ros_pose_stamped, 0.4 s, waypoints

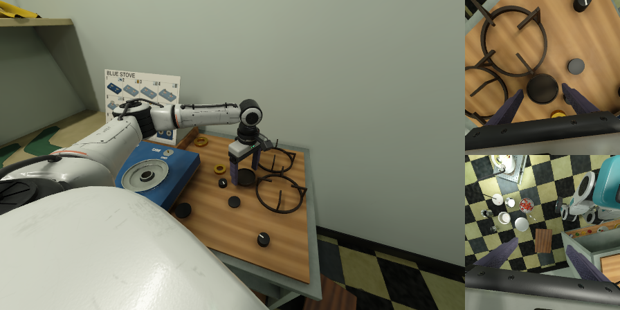R 220 -381 211, 0 0 -100, 0 100 0, 128. L 479 281 59, 0 0 -100, -99 12 0, 102. Base. Head 40 41. Camera 134 54 518, 57 48 -66, 64 -76 0
right_pose: {position: {x: 0.2202, y: -0.3806, z: 0.2109}, orientation: {x: 0.000, y: -1.000, z: 0.000, w: 0.000}}
right_gripper: {position: 0.1280}
left_pose: {position: {x: 0.4793, y: 0.2810, z: 0.0593}, orientation: {x: -0.662, y: 0.749, z: 0.000, w: 0.001}}
left_gripper: {position: 0.1019}
base: {forward: 0.0000, left: 0.0000, turn_left: 0.000}
head: {pan: 0.700, tilt: 0.720}

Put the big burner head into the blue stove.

right_pose: {position: {x: 0.2203, y: -0.3807, z: 0.2108}, orientation: {x: 0.000, y: -1.000, z: 0.000, w: 0.000}}
left_pose: {position: {x: 0.4782, y: 0.2803, z: 0.0447}, orientation: {x: -0.662, y: 0.750, z: 0.000, w: 0.001}}
